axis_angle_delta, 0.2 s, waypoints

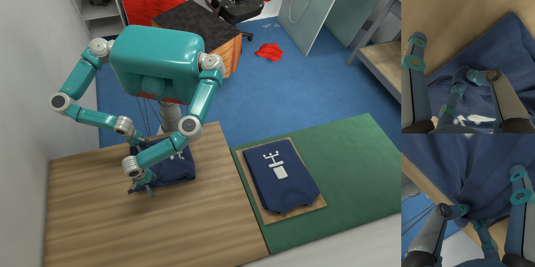R 343 -52 43, -8 13 -99, 53 -83 -16, 0, tips 0 -6 122, 76 0 122, 0 8 121, -75 0 122. L 527 65 45, -7 15 -99, 47 -87 -17, 0, tips 0 6 121, 75 0 122, 0 -7 122, -84 0 118. Base. Camera 827 383 1132, -49 -10 -86, -21 98 0

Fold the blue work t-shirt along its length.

right position: 0.2 0.0 0.1; rotation: 0.02 0.06 1.00 1.5; gripper: 0.0; thumb: 0.0 2.9 -2.7; index: 0.1 0.0 -0.1; middle: 0.0 -3.6 -3.6; ring: 0.0 0.0 0.0
left position: 0.5 0.1 0.2; thumb: 0.0 -2.7 -2.4; index: 0.0 0.0 0.0; middle: 0.0 3.8 -4.1; ring: -0.1 0.0 0.0
base: 0.0 0.0 0.0
